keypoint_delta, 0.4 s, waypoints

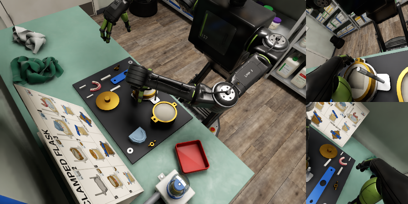R -111 522 702, 0 100 1, -77 0 -64, 96, tips 15 -10 124, 24 102 125, 6 104 125, -10 40 66, -21 39 60. L 15 680 540, -6 100 3, -32 0 -95, 96, tips 15 27 115, 21 -121 115, 4 -121 116, -12 -121 112, -28 -117 92. Base. Camera 1618, 6 82 57, 100 -7 0

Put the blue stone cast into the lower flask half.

R515518445480501485519500514t500515501i500488500m500486500r500500501l501499501 L521463474521501493483501502t500502499i500498499m500498499r500498499l499498498 B500500500
